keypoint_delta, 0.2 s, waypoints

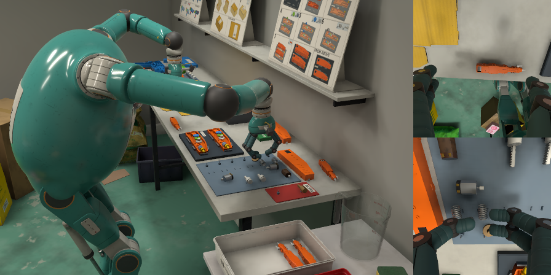R 176 629 1301, 6 100 1, -96 6 -29, 17, tips 0 -18 130, 12 17 131, -12 16 130. L -137 555 1727, -1 100 0, 30 0 -95, 126, tips 0 75 145, 12 -74 147, -12 -74 147. Base. Camera 661, -1 39 92, 100 2 0

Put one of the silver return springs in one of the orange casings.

R500507500504500501496500499t500500500i500500499m500500500 L500500500
